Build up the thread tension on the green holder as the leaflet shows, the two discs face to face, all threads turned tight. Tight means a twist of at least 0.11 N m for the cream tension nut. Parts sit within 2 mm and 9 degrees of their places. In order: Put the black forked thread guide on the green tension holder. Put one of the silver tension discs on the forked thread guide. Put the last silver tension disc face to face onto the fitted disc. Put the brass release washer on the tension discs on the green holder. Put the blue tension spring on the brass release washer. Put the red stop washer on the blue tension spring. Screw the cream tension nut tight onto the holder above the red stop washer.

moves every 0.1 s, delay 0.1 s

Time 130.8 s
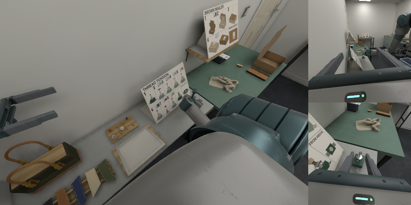C553 R589684399555558561574500433044e596644285 L418584318586507550551488415128e378622213

R444494468500480500500
R442497468500478500500
R441499469500477500500
R441499469500477500500e509495481
R440499469500476500500e508495484
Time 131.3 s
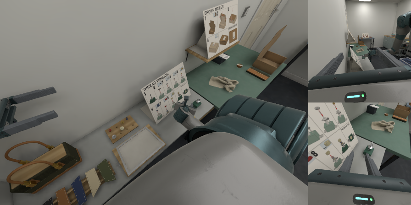C553 R565680386535558573590500457044e600643275 L418584319586507550551488415128e378622214

R440499468500477501500
R439499468500477501500
R439499469500477501500
R437500469500477500500
R436500470500477500500
